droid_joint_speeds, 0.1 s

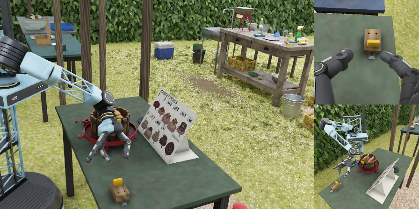R joints 45 67 59 110 54 -74 34, 819 -161 143, 53 -53 -67, -71 -70 -1, 52, tips 0 -38 176, 30 125 157, 0 37 178, -30 125 157. Torso joints 534. Base. Camera 1347 -1261 909, -28 88 -38, 94 33 6

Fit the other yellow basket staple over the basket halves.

[0.08, 0.09, -0.16, -0.22, -0.18, 0.24, -0.09, 0.66, 0.000, 0.000, 0.000, 0.000, 0.000, 0.000, 0.000, 0.000, 0.000, 0.000, 0.000, 0.000, 0.006, 0.000, 0.000, 0.00]
